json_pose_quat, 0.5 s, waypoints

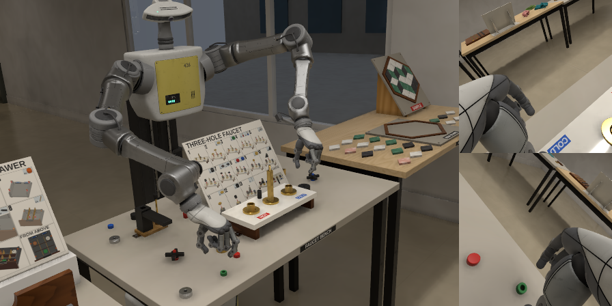R 796 -398 66, 0 0 -100, 92 40 0, 38, tips 13 14 127, 16 88 129, 6 47 80, -11 43 71. L 708 85 159, -5 -24 -97, -98 21 0, 38, tips 13 -14 127, 16 -88 128, 7 -47 80, -11 -43 71. Base. Camera 1692 -1122 717, -72 63 -30, 67 74 -6
{"right": {"position": [0.796, -0.398, 0.066], "rotation": [0.001, -0.547, -0.837, 0.001], "gripper": 0.038, "thumb": [0.013, 0.014, 0.127], "index": [0.016, 0.088, 0.129], "middle": [0.006, 0.047, 0.080], "ring": [-0.011, 0.043, 0.071]}, "left": {"position": [0.708, 0.085, 0.159], "rotation": [0.095, 0.625, -0.771, 0.076], "gripper": 0.038, "thumb": [0.013, -0.014, 0.127], "index": [0.016, -0.088, 0.128], "middle": [0.007, -0.047, 0.080], "ring": [-0.011, -0.043, 0.071]}, "base": [0.000, 0.000, 0.000]}

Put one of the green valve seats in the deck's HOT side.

{"right": {"position": [0.796, -0.404, 0.062], "rotation": [0.000, -0.548, -0.837, 0.002], "thumb": [0.013, 0.013, 0.127], "index": [0.016, 0.088, 0.128], "middle": [0.007, 0.047, 0.080]}, "left": {"position": [0.708, 0.084, 0.158], "rotation": [0.099, 0.625, -0.770, 0.078], "gripper": 0.037, "thumb": [0.013, -0.014, 0.126], "index": [0.016, -0.087, 0.128], "ring": [-0.011, -0.043, 0.070]}}
